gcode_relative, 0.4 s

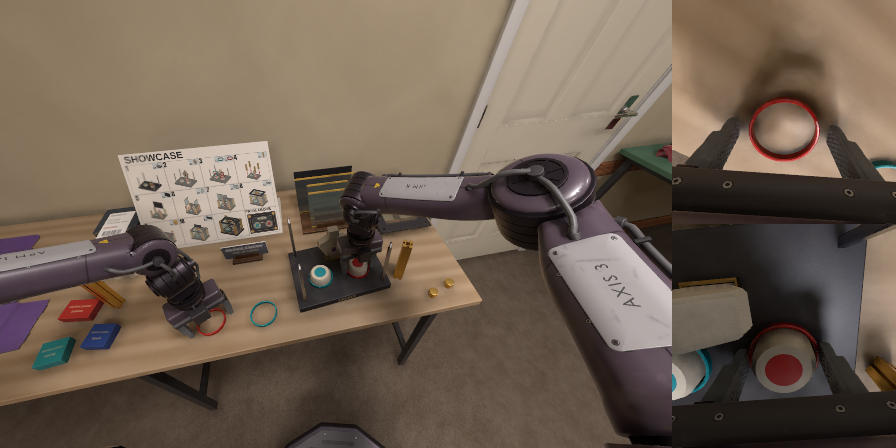R 556 -34 39, 0 0 -100, 34 -94 0, 69. L 387 338 14, 0 0 -100, 66 -75 0, 88. Base. Head 3 46. Camera 137 7 643, 69 3 -72, 5 -100 0

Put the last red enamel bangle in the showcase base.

T1 G91 G1 X0.0 Y0.0 Z0.0 A0.0 B0.0 C0.0 S59.3
T2 G91 G1 X0.0 Y-0.1 Z-0.5 A0.0 B0.0 C0.0 S59.2
